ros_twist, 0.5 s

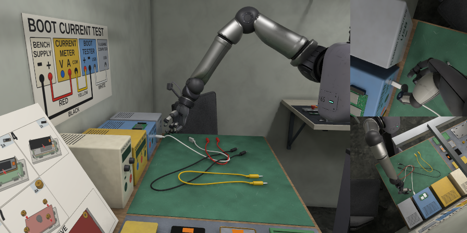R 589 -232 886, 71 56 -42, -17 -44 -88, 10, tips 14 23 90, 15 56 92, 5 37 61, -8 34 54. Base. Camera 617 734 1200, -7 -96 -26, -100 7 -1

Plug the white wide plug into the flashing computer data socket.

twist: {linear: {x: -0.097, y: -0.019, z: 0.003}, angular: {x: -1.03, y: 0.12, z: -0.58}}
gripper: {position: 0.010}
thumb: {thumb_x: 0.000, thumb_y: 0.000, thumb_z: 0.000}
index: {index_x: 0.000, index_y: -0.003, index_z: 0.000}
middle: {middle_x: 0.000, middle_y: 0.000, middle_z: 0.002}
ring: {ring_x: 0.000, ring_y: 0.000, ring_z: 0.000}
cmd_vel: {linear: {x: 0.000, y: 0.000}, angular: {z: 0.000}}
